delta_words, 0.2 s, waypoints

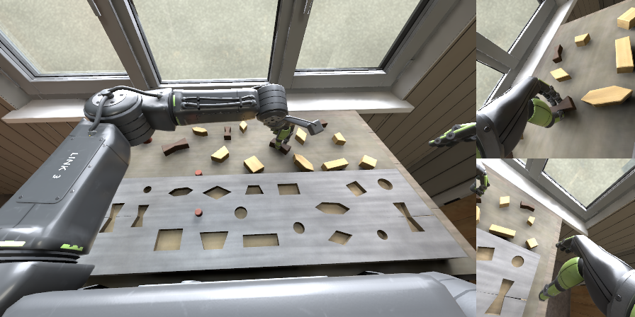R 457 265 202, 0 100 1, 12 -1 99, 96, tips 15 -12 123, 21 106 124, 4 106 125, -13 107 122, -28 104 102. L 144 387 379, 0 100 0, -60 0 -80, 14, tips 15 -30 125, 24 -58 126, 6 -61 126, -10 -40 66, -22 -39 60. Base. Head -2 51. Camera 426, 0 78 63, 100 0 0

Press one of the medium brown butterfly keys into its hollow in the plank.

R right 0 L left 1 up 34 near 1 cw 1 close 14t503473490i497513495m499512494r500500495l501500496
